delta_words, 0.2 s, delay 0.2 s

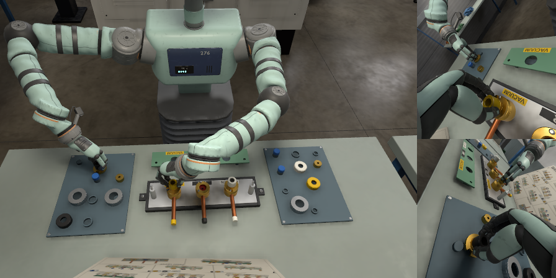R -328 731 529, 0 100 0, 86 0 -51, 19, tips 13 23 104, 20 54 105, 6 54 105. L -85 699 442, 1 100 0, 95 -1 -30, 18, tips 12 -24 104, 19 -54 105, 5 -55 105. Base. Camera 771, 2 75 66, 100 -2 0

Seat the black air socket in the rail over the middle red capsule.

R right 0 close 15t501513497i499493498m499494498 L right 0 open 3t500502500i500498500m500498500 B500500500
